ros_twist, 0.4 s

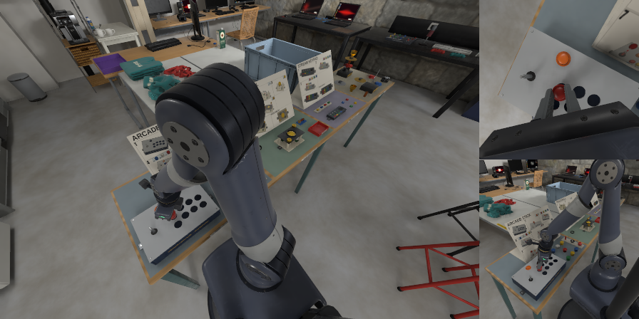R 363 208 101, 17 24 -96, 82 -58 0, 23. Camera 7 115 711, 55 -33 -77, -51 -86 0

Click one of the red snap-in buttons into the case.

twist: {linear: {x: 0.005, y: 0.001, z: -0.007}, angular: {x: 0.00, y: 0.00, z: 0.00}}
gripper: {position: 0.015}
